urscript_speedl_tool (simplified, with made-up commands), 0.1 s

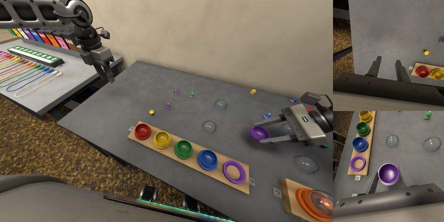R 331 347 186, -62 77 14, 21 0 98, 57. L -250 273 404, 0 100 0, 89 0 -46, 40. Base. Head 10 51. Camera 430, 0 77 63, 100 0 0

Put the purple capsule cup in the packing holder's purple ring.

right: speedl(in_tool([0.107, -0.187, 0.102, 0.47, 0.04, -0.53]), a=5)
right: rq_move(131)
left: speedl(in_tool([0.000, 0.000, 0.000, 0.00, 0.00, 0.00]), a=5)
left: rq_move(163)
set_base([0.000, 0.000, 0.00])
set_head([0.00, 0.00])
